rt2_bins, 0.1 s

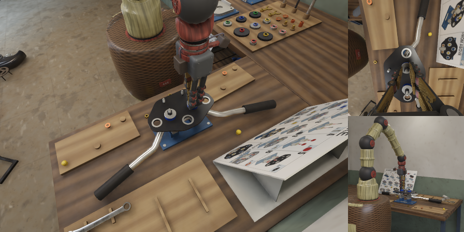R 491 -15 994, 0 -1 -100, 100 5 0, 22. Camera 807 -197 1422, -54 20 -82, 43 90 -7

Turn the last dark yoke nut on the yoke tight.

0 128 128 128 129 129 169 213
